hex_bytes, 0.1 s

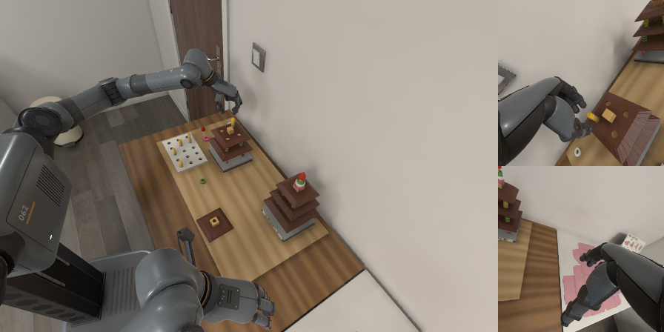R 6 570 103, 0 100 -1, 100 0 -6, 96, tips 17 -13 122, 29 106 123, 6 107 125, -18 107 121. L -50 619 797, 2 100 0, -99 2 -13, 29, tips 16 -23 124, 26 -70 125, 6 -69 124, -13 -40 66. Base. Camera 1664, 4 77 64, 100 -5 0

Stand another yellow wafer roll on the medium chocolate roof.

8008008008008008000008008008008008008008008008008008008008028647FF800800800B08800800800800800800800800800800800800800800800
